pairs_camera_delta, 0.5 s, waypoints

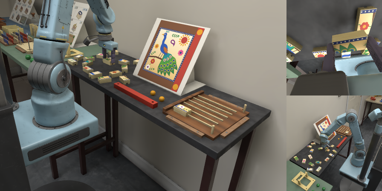R -187 -187 1180, -4 89 44, 70 35 -63, 55. Base. Camera 443, 4 -89 -45

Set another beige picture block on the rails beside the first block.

position x=+112 y=+45 z=-90 rotation rx=-2.5 ry=+42.9 rz=+21.1 grip=-10 | base forward=+0 left=+0 turn_left=+0.0
